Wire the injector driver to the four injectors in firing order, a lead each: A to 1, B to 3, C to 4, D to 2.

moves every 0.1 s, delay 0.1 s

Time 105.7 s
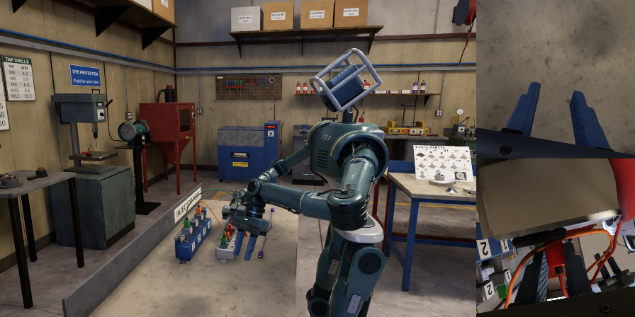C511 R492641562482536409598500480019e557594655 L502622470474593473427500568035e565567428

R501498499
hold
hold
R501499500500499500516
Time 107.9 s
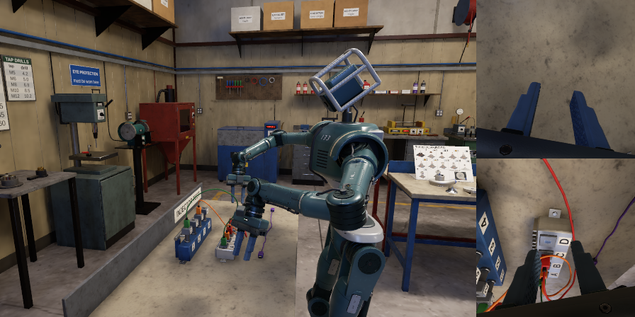C511 R500623600496594466597511519035e554553671 L502621470474593473427500568035e565566428

R498496520534495505500
R495499519534496505500
R494505518533496504500e473486470
R493509516530496504500e474491468
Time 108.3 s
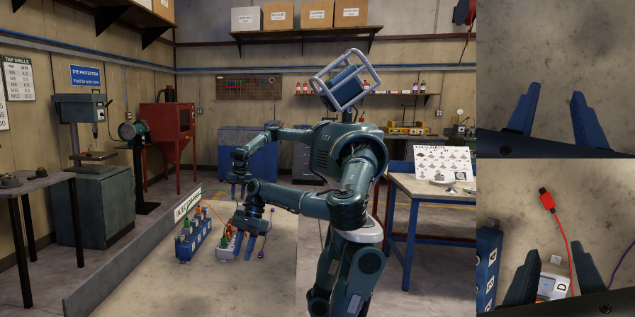C511 R499623608490599513595506530035e544546662 L502621470474593473427500568035e565567428

R494510512522496503500e480496473
R496509507514497502500e488501483
R499506504e494503491
R500503501502500500500
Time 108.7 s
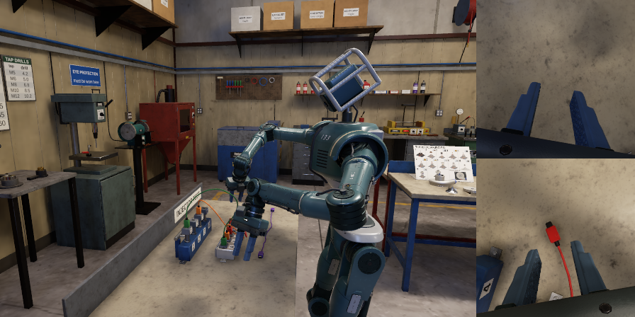C511 R497626612486593535594501535035e538546654 L502621470474593473427500568035e565566428

hold
hold
R500504500500498500500
R500509499500496499500
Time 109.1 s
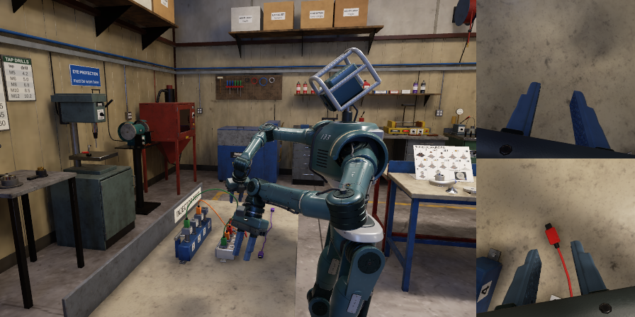C511 R497627612486593535593501536035e538546654 L502622470474593473427500568035e565566428

R499518499500493499500
R498525498500491500500
R497528498500489500500
R497527498500489500500
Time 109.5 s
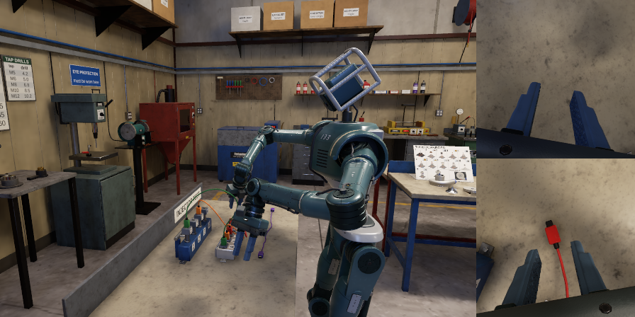C511 R496636611483593533588500547035e537551652 L502621470474593473427500568035e565566428

R498520499500492500500
R499513499500495500500
R500506499
hold
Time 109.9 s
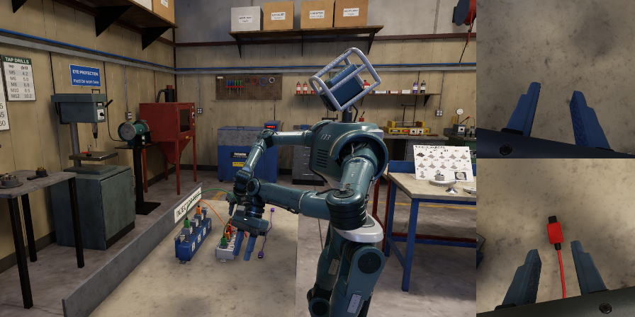C511 R496643611480593532584500554035e537554652 L502621470474593473427500568035e565566428

R500500500
hold
R499501501
R498506502
R497512504499501500500
R495518507
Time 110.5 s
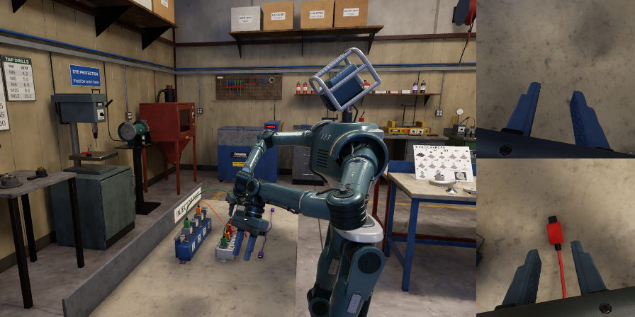C511 R495644611480593532584500554035e537555651 L502621470474593473427500568035e565566428

R494522508500502500500
R495522507
R496518506
R497513505
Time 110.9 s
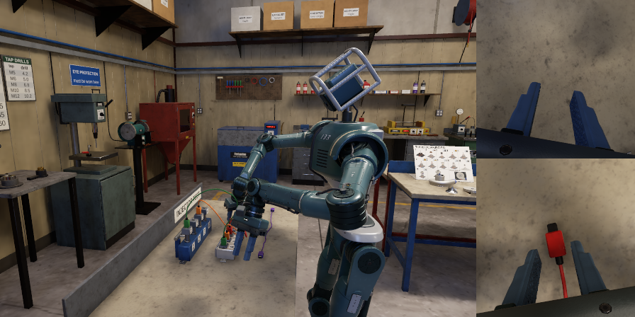C511 R493653614481593532585500552035e537560650 L502621470474593473427500568035e565566428

R498510503
hold
R500501501
hold
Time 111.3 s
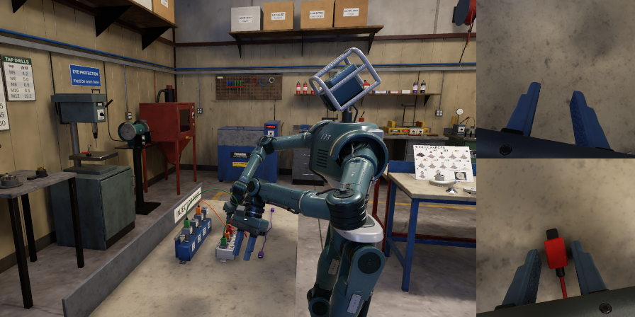C511 R492657615481593532585500552035e537562650 L502621470474593473427500568035e565566428

R500500501500500500465
hold
hold
hold
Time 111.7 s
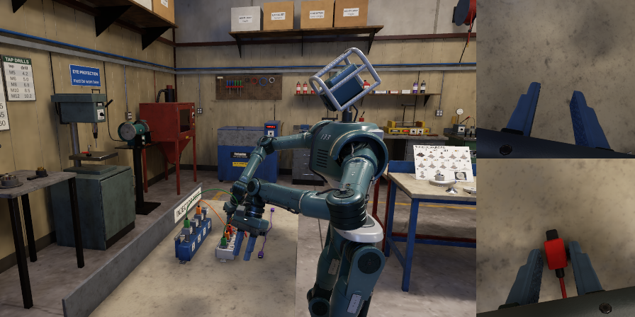C511 R492657616481593532585500552022e537562650 L502621470474593473427500568035e565566428

hold
hold
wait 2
R501495497498501500500
R502488494496502499500
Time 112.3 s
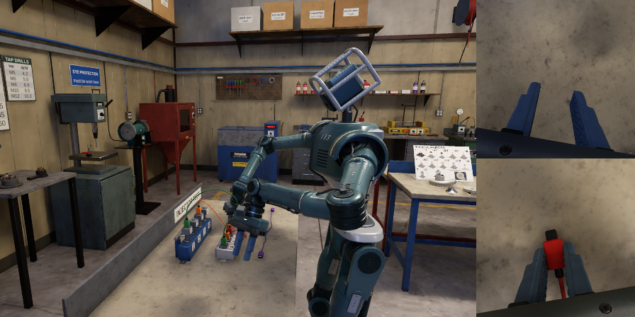C511 R493657615481593531585500552019e537561650 L502621470474593473427500568035e565566428

R502476489490504498500
R499466483484507497500
R492458479477510496500
R484453476473512495500
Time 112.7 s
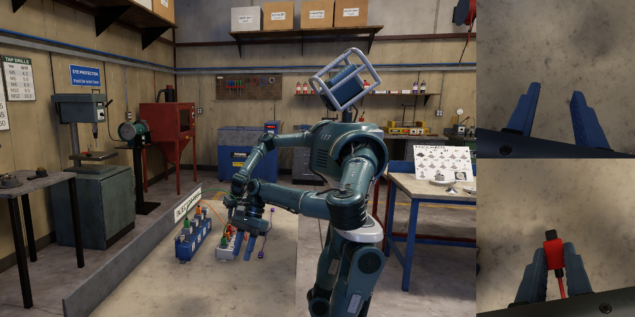C511 R492645610485598516589506545019e540556657 L502621470474593473427500568035e565566428

R477452476471514495500
R473455477471514495500
R471459478470514495500
R471462479470513496500
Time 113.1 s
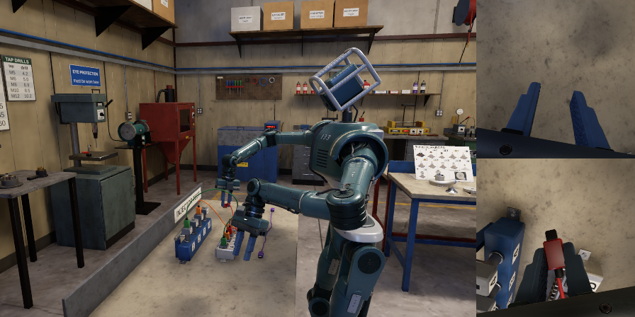C511 R482625600492597477597513522019e543555660 L502621470474593473427500568035e565566428

R471464479469512496500
R471467479469512495500
R471473481469511495500
R472482484470510495500
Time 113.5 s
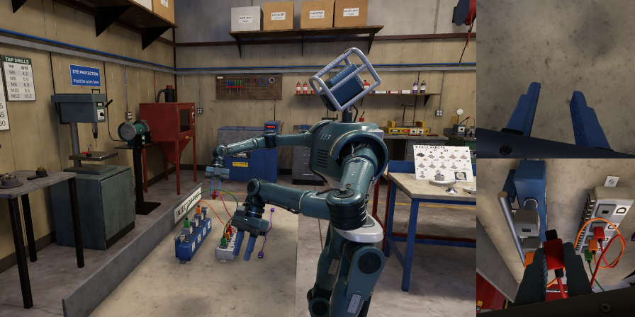C511 R470611592490578439599511498019e542560658 L502621470474593473427500568035e565566428

R475497489473510496500
R479510494478509497500
R485514498485506498500
R492511499492503499500
